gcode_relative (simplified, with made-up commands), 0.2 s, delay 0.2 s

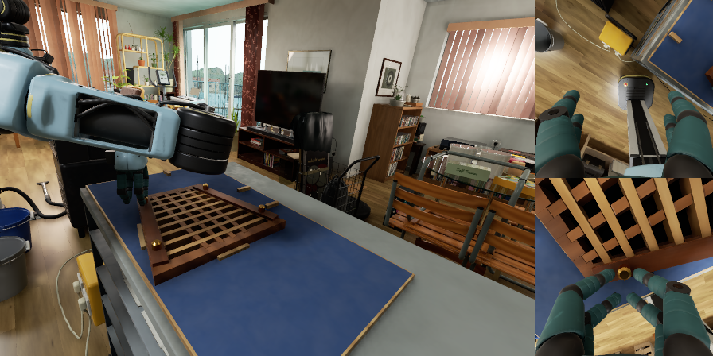R 343 -209 61, 0 -1 -100, -87 -49 1, 23, tips 18 -19 131, 19 20 131, -19 11 128, -19 -11 128. L 385 144 263, 0 0 -100, 0 -100 0, 112, tips 19 66 131, 19 -66 131, -19 -66 131, -19 66 131. Base. Camera -172 -666 372, 91 21 -35, 25 -97 8

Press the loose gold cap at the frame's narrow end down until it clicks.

T1 G91 G1 X3.7 Y2.0 Z6.8 A0.0 B0.0 C0.0 S22.9
